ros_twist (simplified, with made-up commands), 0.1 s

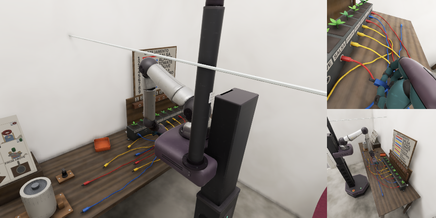R 507 -188 70, 38 -8 -92, -19 -98 1, 1, tips 18 35 105, 18 58 107, 7 45 63, -10 43 56, -22 42 51. Base. Camera -363 619 834, 64 -64 -43, -69 -72 3

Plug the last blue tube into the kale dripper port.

twist: {linear: {x: 0.151, y: -0.003, z: -0.087}, angular: {x: 0.03, y: -0.05, z: 0.29}}
gripper: {position: 0.000}
thumb: {thumb_x: 0.000, thumb_y: 0.000, thumb_z: 0.000}
index: {index_x: 0.000, index_y: 0.000, index_z: 0.000}
middle: {middle_x: 0.000, middle_y: 0.000, middle_z: 0.000}
ring: {ring_x: 0.000, ring_y: 0.000, ring_z: 0.000}
little: {little_x: 0.000, little_y: 0.000, little_z: 0.000}
cmd_vel: {linear: {x: 0.000, y: 0.000}, angular: {z: 0.00}}
